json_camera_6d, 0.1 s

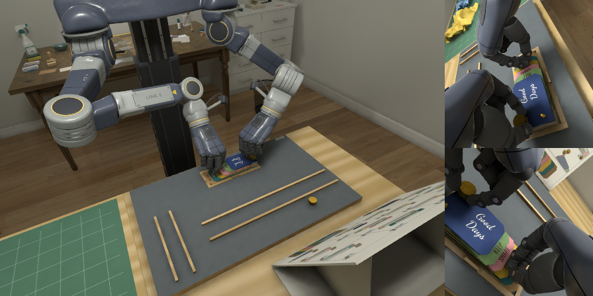R -24 61 781, -3 82 58, 56 49 -67, 0, tips 14 41 124, 23 49 124, 6 49 125, -10 43 58, -21 41 52. L 89 19 793, 6 78 62, 80 -41 43, 4, tips 16 -32 124, 18 -59 125, 7 -45 62, -10 -42 56, -22 -42 51. Base. Camera 571, -6 -79 -61
{"right": {"position": [-0.024, 0.061, 0.781], "rotation": [0.828, -0.306, 0.470, 0.561, 0.489, -0.668], "gripper": 0.000, "thumb": [0.014, 0.041, 0.124], "index": [0.023, 0.049, 0.124], "middle": [0.006, 0.049, 0.125], "ring": [-0.010, 0.043, 0.058], "little": [-0.021, 0.041, 0.052]}, "left": {"position": [0.089, 0.019, 0.793], "rotation": [-0.591, -0.472, 0.654, 0.805, -0.406, 0.434], "gripper": 0.004, "thumb": [0.016, -0.032, 0.124], "index": [0.018, -0.059, 0.125], "middle": [0.007, -0.045, 0.062], "ring": [-0.010, -0.042, 0.056], "little": [-0.022, -0.042, 0.051]}, "base": [0.000, 0.000, 0.000]}

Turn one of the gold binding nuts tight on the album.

{"right": {"position": [-0.025, 0.066, 0.784], "rotation": [0.826, -0.302, 0.475, 0.562, 0.494, -0.663], "gripper": 0.000, "thumb": [0.016, 0.047, 0.122], "index": [0.023, 0.048, 0.124], "middle": [0.006, 0.047, 0.124], "ring": [-0.010, 0.043, 0.057], "little": [-0.021, 0.041, 0.052]}, "left": {"position": [0.088, 0.021, 0.792], "rotation": [-0.591, -0.473, 0.653, 0.804, -0.405, 0.435], "gripper": 0.000, "thumb": [0.020, -0.063, 0.110], "index": [0.021, -0.033, 0.111], "middle": [0.007, -0.045, 0.062], "ring": [-0.011, -0.042, 0.056], "little": [-0.021, -0.041, 0.051]}, "base": [0.000, 0.000, 0.000]}
